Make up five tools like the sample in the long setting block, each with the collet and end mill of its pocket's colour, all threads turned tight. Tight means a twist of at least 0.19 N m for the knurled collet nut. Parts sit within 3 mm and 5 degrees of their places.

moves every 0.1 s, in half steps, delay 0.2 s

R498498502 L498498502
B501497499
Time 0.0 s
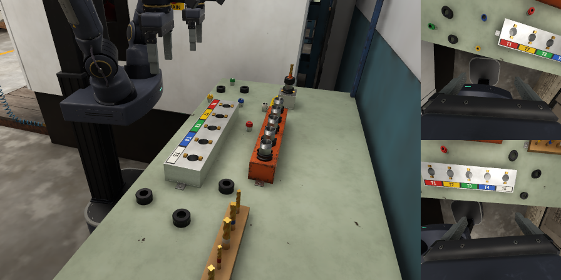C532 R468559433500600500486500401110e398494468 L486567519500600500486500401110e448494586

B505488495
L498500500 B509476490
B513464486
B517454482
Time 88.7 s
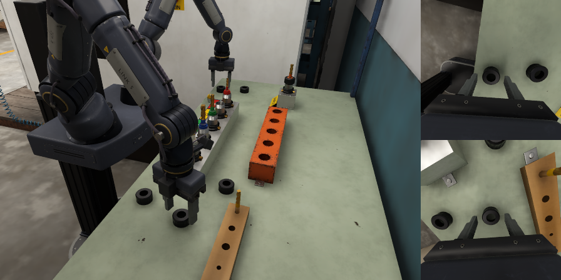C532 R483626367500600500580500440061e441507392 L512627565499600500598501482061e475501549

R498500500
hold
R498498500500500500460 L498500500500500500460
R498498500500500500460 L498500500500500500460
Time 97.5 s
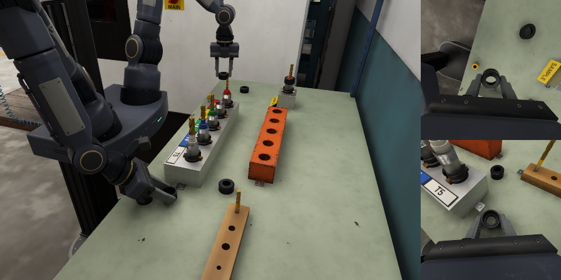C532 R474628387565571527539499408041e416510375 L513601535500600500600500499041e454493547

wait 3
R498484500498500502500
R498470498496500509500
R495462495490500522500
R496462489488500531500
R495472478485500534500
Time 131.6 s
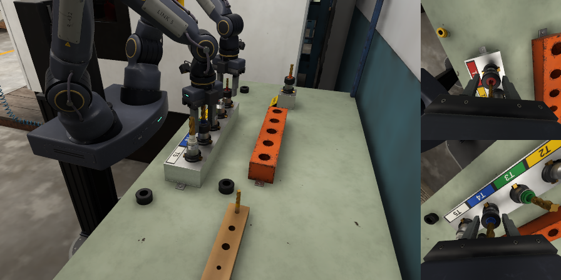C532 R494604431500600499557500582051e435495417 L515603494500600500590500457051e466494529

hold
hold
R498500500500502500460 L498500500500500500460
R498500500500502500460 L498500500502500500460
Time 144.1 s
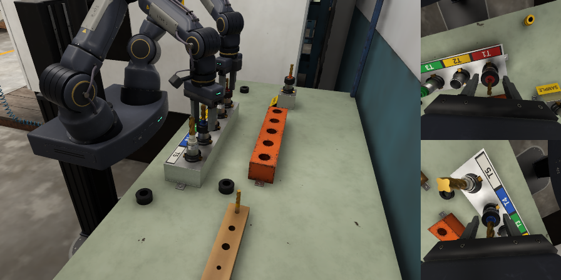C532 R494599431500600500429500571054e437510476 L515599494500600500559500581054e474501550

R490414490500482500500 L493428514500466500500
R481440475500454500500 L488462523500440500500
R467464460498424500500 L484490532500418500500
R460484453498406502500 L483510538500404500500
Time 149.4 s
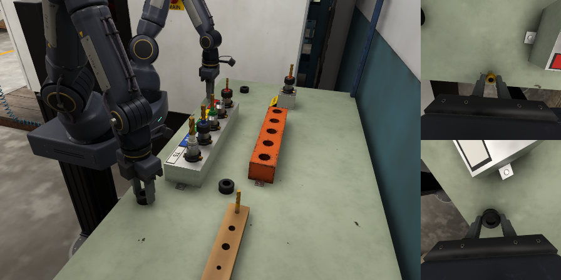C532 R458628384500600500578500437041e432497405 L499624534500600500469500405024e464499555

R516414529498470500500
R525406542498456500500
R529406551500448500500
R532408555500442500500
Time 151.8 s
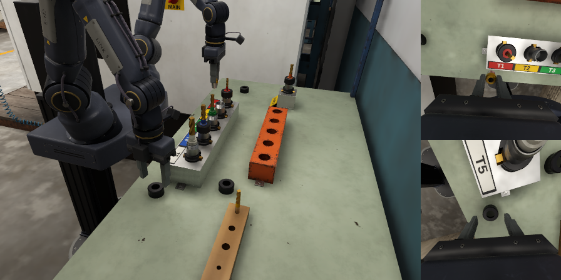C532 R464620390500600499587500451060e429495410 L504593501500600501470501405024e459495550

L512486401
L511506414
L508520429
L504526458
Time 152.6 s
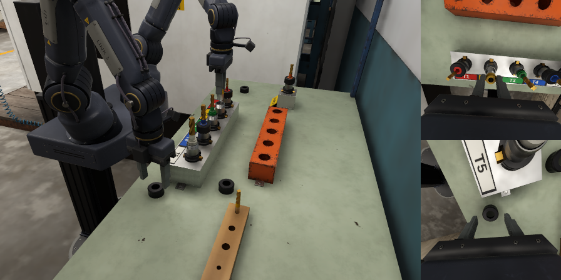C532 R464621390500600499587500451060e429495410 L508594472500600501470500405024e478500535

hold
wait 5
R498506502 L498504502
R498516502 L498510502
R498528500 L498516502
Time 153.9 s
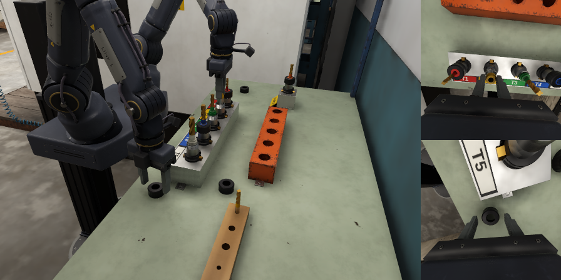C532 R464627390500600499587500451060e435498408 L508598473500600501469500405024e479501534

L498514500
hold
L498500500
hold
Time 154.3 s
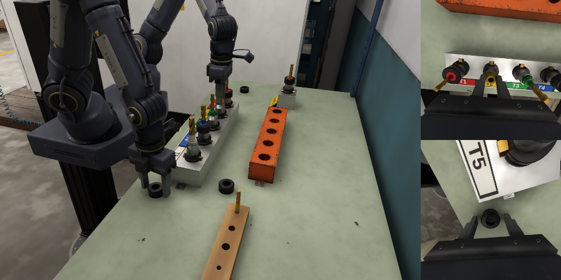C532 R464628390500600499587500451060e436498408 L508602473500600501469500405024e481502533

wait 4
L498500502
hold
hold
R498500502500500500460 L498500502500500500516
R498500502500500500460
R498500500500500500460
R498498500 L500500500
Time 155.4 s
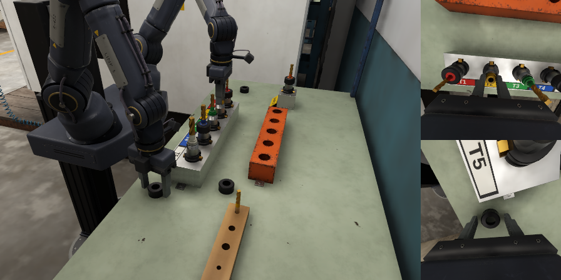C532 R464628390500600500587500451060e436498408 L508602473500600500469500405025e481502533

R498498500500500500460
R500498502500500500460
hold
hold
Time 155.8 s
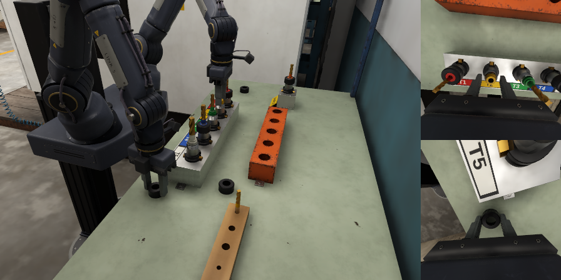C532 R464628390500600500587500451041e437498408 L508602473500600500469500405040e481502533

R498498500
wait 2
R498482500 L498482500
R498462502e467482519 L498464502500498500521e489494515
R499432506500496498500e438470527 L501438514500494500500e475488526
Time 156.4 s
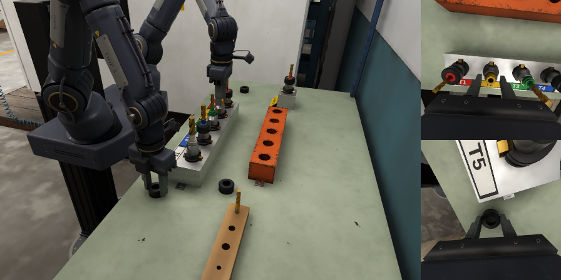C532 R464627390500600500587500451041e435498408 L508601473499600500469500405040e480502534

R504408511500490500500e408468521 L509422531500486500500e460482535
R508396519498482500500e395474506 L516430556500470500500
R511394524498474500500 L525452583500456500500
R518398535500464500500 L533478597500448500500
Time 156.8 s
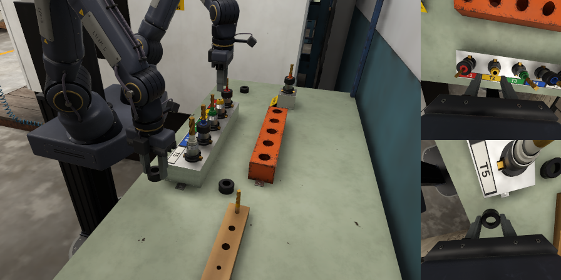C532 R465610393501600499590499457041e417492412 L510587479500600500481500402059e473498541

R526400546500452502500 L534496605502446500500
R532410557500440502500 L534512605502446500500
R538420566500430500500 L534520603500446500500
R542436575500418500500 L533528599500448500500
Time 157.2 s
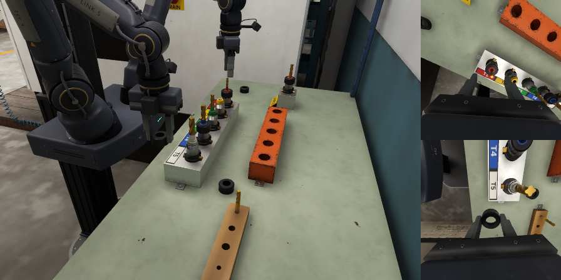C532 R471589402500600499599500490041e403491408 L517585500500600500520501402061e464496548

R546450584500410502500 L531534598502450500500
R551466587500406502500 L531540598502450498500
R554478591500402500500e552494544 L531542598500448498500
R551488589500402500500e555498546 L530544594500450500500
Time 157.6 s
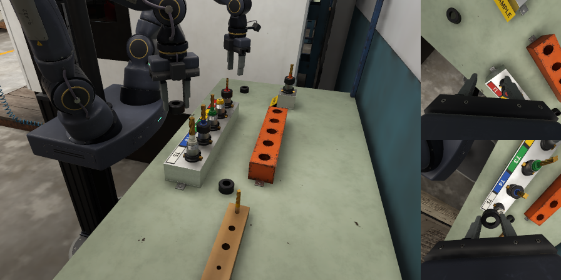C532 R481578418500600499586501551041e408490412 L525593521499600500555501416061e463497551

R551492589502402500500e556500543 L530544594502450500500
R551496589502400500500 L530544596502450500500
R551500587500404500500 L530542594502450498500
R545510578500414500500 L529544592502452498500
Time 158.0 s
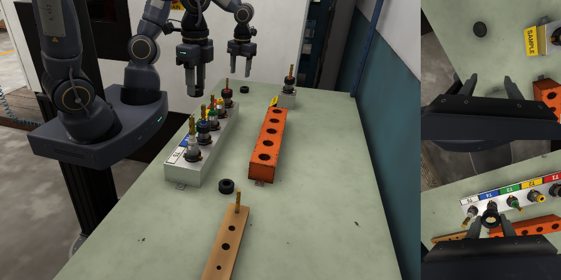C532 R492576438500600499529501596041e421490422 L531602541499600500582501442061e468499553

R538520566502426500500 L529548590500452500500
R523526540502452500500e542514506 L524554575500460500500
R510524518502478500500e527510492 L519554559502468498500
R500514502502494500500e512506491 L509544535502480498500
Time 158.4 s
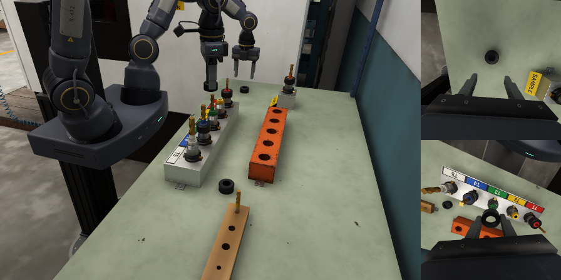C532 R501580452500600499478501597041e432493427 L538613560499600500596501473061e477505556

Re503502495 L503528514
L498514502500498500500
hold
hold
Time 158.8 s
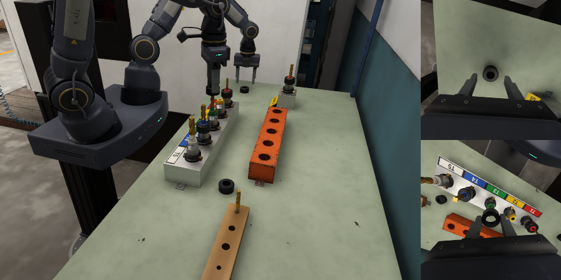C532 R501582452500600500475500597041e433494425 L539621565500600500598500482061e482509557

hold
hold
hold
R497498496 L497496496
L497496495
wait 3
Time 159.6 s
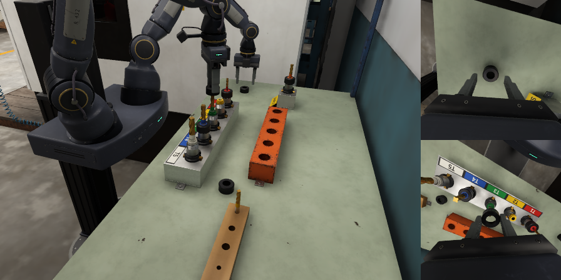C532 R501582452500600500475500597041e433494425 L539620564499600500598501482061e481509557

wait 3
R495506497
R493514495
R495520495
R497522496e513504493
R498532498e520508488
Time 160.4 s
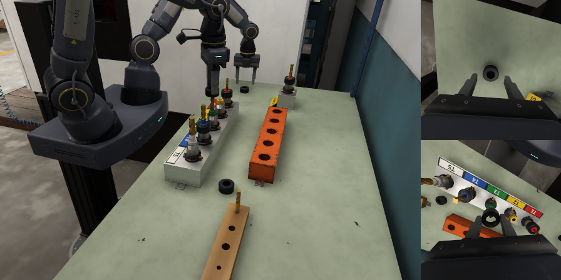C532 R501584452500600500475500597041e434494425 L539620564499600500598501482061e481509557

R498542498e526512486
R498550498e528514488
R498550498500500498500e530516488
R496544499e528516486
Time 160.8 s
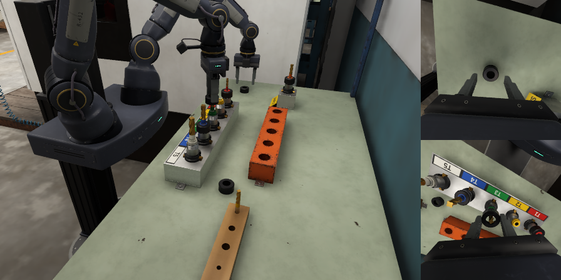C532 R501592451500600499475500597041e439496423 L539620564499600500598501482061e482509557

R496534499e523512491
R498522498e517508494
R498516498e514508497
R495510497e510506498
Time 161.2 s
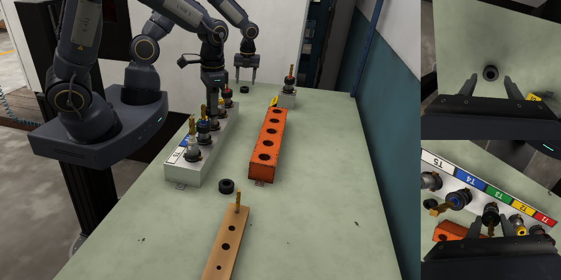C532 R501601452501600499475501597041e443498420 L539620564500600500598500482061e482509557

hold
hold
hold
R495502497
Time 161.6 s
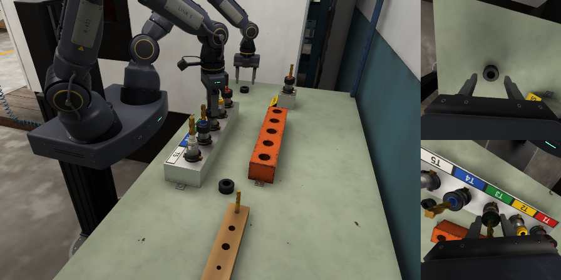C532 R501601452501600499475501597041e444499420 L539620564499600500598501482061e482509557

R495490497
R495470497
R495448497
R496438501
R498440500
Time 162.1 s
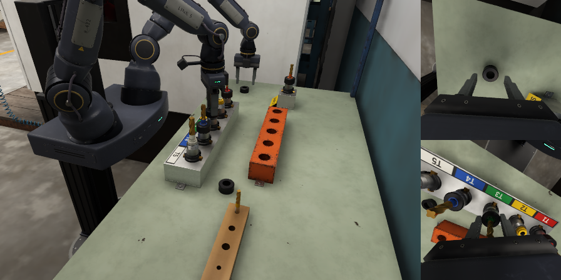C532 R501598451500600499475501597041e441498419 L540620564499600500598501482061e481509557

R498446498
R498452498
R498464500
R498476500
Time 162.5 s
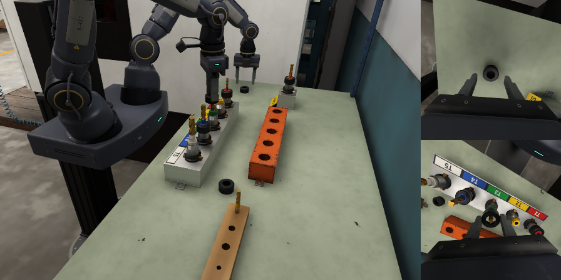C532 R500586451501600499475501597041e436496417 L539620564499600500598501482061e482509557

R498488498
hold
hold
hold
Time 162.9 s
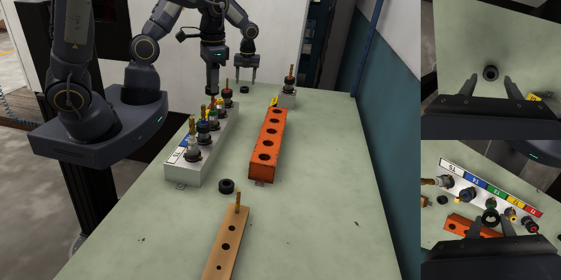C532 R501582452500600499475501597041e435495417 L539620564499600500598501482061e482509557

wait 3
R498506498
R498516498
R498520498
R496524499
R496532499
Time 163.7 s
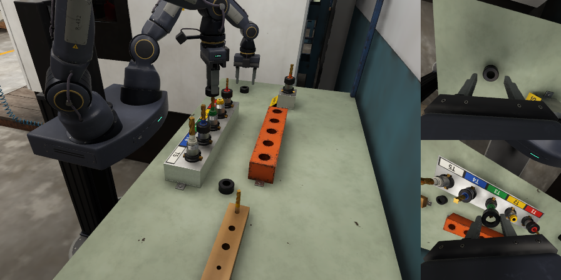C532 R501584452500600499475501597041e437496417 L539620564499600500598501482061e482509557

R498542498
R498550498
R498550498e523510512
R498544498e519510512
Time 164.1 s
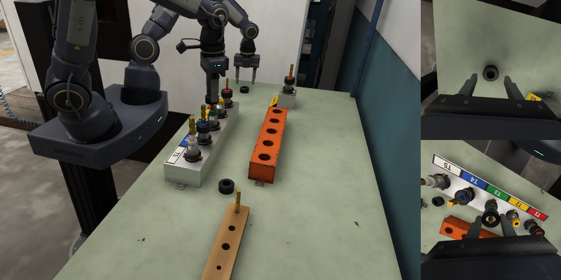C532 R501592452500600499475501597041e440497418 L539620564499600500598501482061e482509557

R498532498
R498522498
R495516497
R495510497
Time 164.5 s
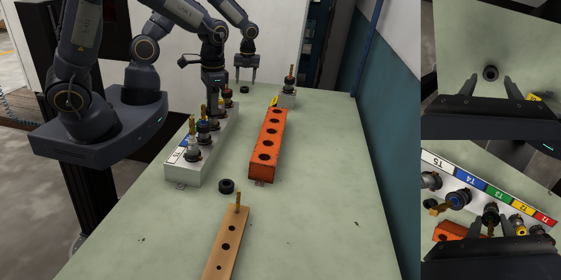C532 R501601452501600499475501597041e443499420 L539620565499600500598501482061e481509557

hold
hold
R495502497
R495490497
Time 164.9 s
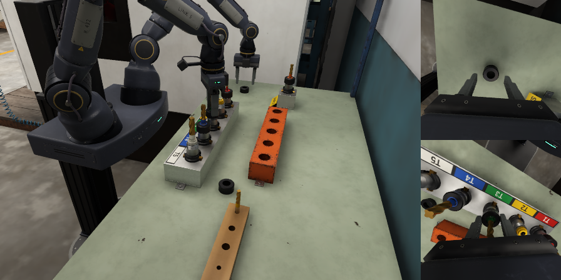C532 R501601452501600499475501597041e443499420 L539620564500600500598500482061e482509557

R495470497
R496448499
R496438501
R498434500
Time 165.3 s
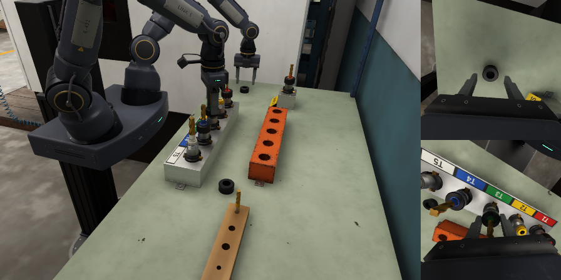C532 R501597451500600499475501597041e441498419 L539620564499600500598501482061e481509557

R498444498
R498454498
R498468498
R498476498
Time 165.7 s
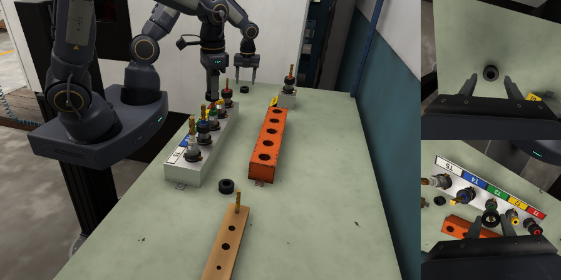C532 R501585451501600499475501597041e436496417 L539620564499600500598501482061e481509557

hold
hold
hold
R498498498
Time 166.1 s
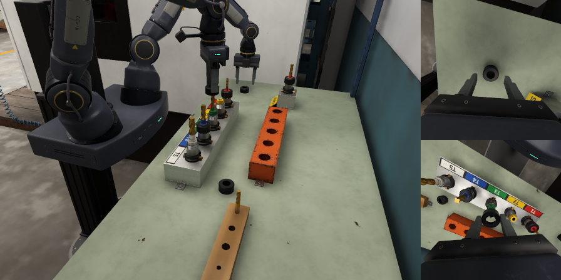C532 R501582451500600499475501597041e435496417 L539620564499600500598501482061e481509557

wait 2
R498506498
R498514498
R498520498
R498524498
R498534498
